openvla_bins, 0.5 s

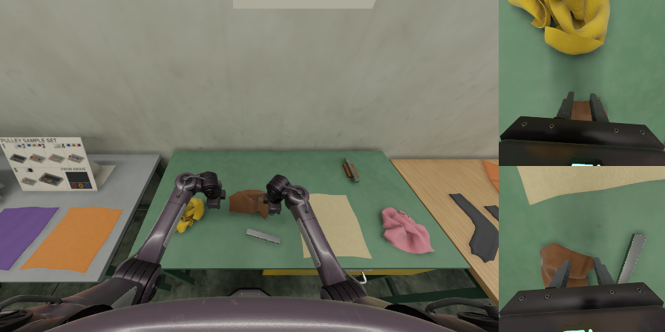R 103 191 763, 1 57 82, -6 82 -57, 44. L -146 170 784, 1 52 85, 2 -85 52, 30. Base. Head 0 49. Camera 1652, 0 -66 -75

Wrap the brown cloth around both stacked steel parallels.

120 140 140 108 121 121 70 165 139 140 96 128 129 69 128 128 128 128 128
